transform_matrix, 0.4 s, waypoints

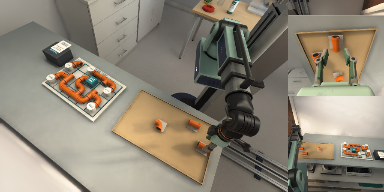R 70 572 85, 1 0 -100, 26 97 0, 46. Base. Camera 361 837 711, 6 -56 -83, -96 -25 10
matrix: -0.967 0.256 0.008 0.070 0.256 0.967 0.000 0.572 -0.008 0.002 -1.000 0.085; gripper: 0.046
base: 0.000 0.000 0.000

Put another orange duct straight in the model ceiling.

matrix: -0.970 0.244 0.004 0.066 0.244 0.970 -0.003 0.573 -0.005 -0.002 -1.000 0.033
